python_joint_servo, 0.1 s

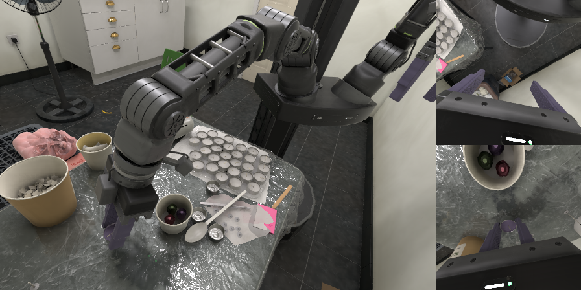R joints 39 55 -22 37 -2 55 22, 504 -762 51, 12 -32 -94, 94 34 0, 36. L joints -63 23 -22 94 -6 79 44, 387 -60 287, 0 0 -100, 0 100 0, 110. Torso joints 535. Camera 731 -681 460, -71 28 -64, 24 96 15
right.servo_j([0.689, 0.962, -0.391, 0.654, -0.032, 0.962, 0.389])
right.gripper.move(0.036)
left.servo_j([-1.108, 0.400, -0.392, 1.635, -0.113, 1.371, 0.762])
left.gripper.move(0.110)
torso.move(0.535)

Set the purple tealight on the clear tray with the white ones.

right.servo_j([0.689, 0.963, -0.391, 0.652, -0.032, 0.963, 0.389])
right.gripper.move(0.030)
